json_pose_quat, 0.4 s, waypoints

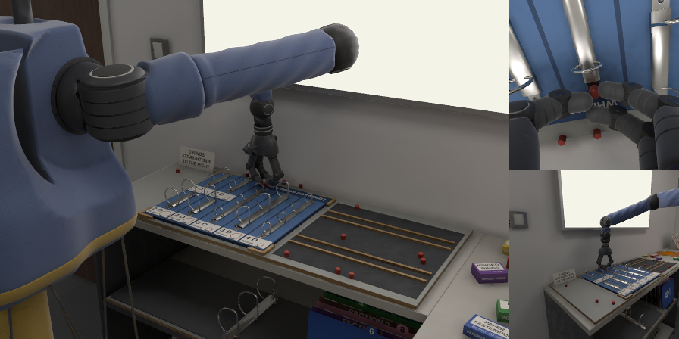R 820 -100 824, 7 -1 -100, 28 96 0, 0, tips 0 -13 159, 15 14 162, -15 2 157. Base. Camera -735 -1113 1599, 77 52 -36, 56 -83 -1
{"arm": {"position": [0.820, -0.100, 0.824], "rotation": [0.034, 0.141, 0.989, -0.003], "gripper": 0.000, "thumb": [0.000, -0.013, 0.159], "index": [0.015, 0.014, 0.162], "middle": [-0.015, 0.002, 0.157]}, "base": [0.000, 0.000, 0.000]}

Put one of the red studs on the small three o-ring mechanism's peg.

{"arm": {"position": [0.820, -0.101, 0.816], "thumb": [0.000, -0.006, 0.154], "index": [0.015, 0.000, 0.154], "middle": [-0.015, 0.001, 0.157]}}
